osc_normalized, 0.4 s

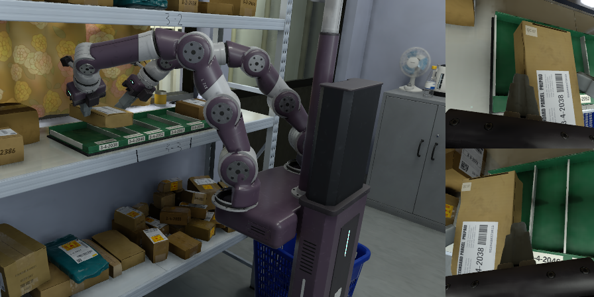R 513 240 644, 55 37 -75, 23 -93 -28, 0. L 505 370 654, 58 -31 -75, -19 -95 24, 0. Base. Camera -564 1040 956, 60 -74 -31, -76 -64 7

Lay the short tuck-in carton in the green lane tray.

[0.355, 0.087, -0.138, 0.015, -0.043, -0.015, 1.00, 0.364, 0.081, -0.141, -0.013, -0.039, -0.036, 0.99, 0.000, 0.000, 0.000]
